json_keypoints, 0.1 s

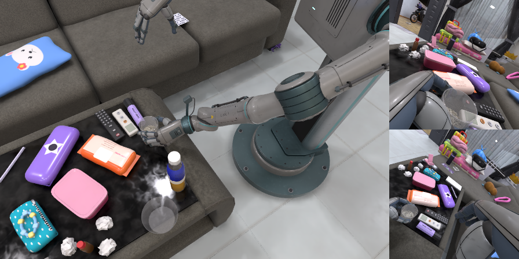R 582 -167 324, 0 0 -100, 98 20 0, 93, tips 15 -10 122, 21 103 119, 4 105 123, -13 105 119, -28 101 98. L 681 -15 72, 59 -70 -40, -77 -64 0, 60, tips 16 -9 123, 21 -86 123, 4 -82 123, -12 -81 120, -28 -80 107. Camera 679 510 794, -17 -53 -83, -95 30 1
{"right": {"points": [581.6, -167.5, 444.1, 526.1, -178.6, 324.1, 637.1, -156.4, 324.0], "thumb": [14.8, -9.7, 122.0], "index": [21.3, 103.4, 119.1], "middle": [3.9, 105.1, 122.9], "ring": [-12.6, 105.4, 119.5], "little": [-28.4, 101.5, 98.4]}, "left": {"points": [609.9, 68.9, 119.8, 650.1, -40.9, 71.7, 711.1, 10.1, 72.0], "thumb": [15.6, -9.3, 122.7], "index": [21.1, -85.6, 123.3], "middle": [4.1, -82.1, 123.1], "ring": [-12.4, -80.5, 119.7], "little": [-27.8, -79.9, 106.6]}}

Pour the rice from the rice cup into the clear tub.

{"right": {"points": [581.4, -167.5, 444.2, 526.0, -178.5, 324.2, 636.9, -156.4, 324.2]}, "left": {"points": [612.1, 72.5, 155.8, 658.0, -32.5, 107.7, 707.5, 8.8, 108.0], "thumb": [15.0, -21.6, 121.2], "index": [21.0, -78.3, 123.0], "middle": [4.1, -77.1, 122.1], "ring": [-12.3, -78.4, 119.6], "little": [-27.9, -79.7, 106.4]}}
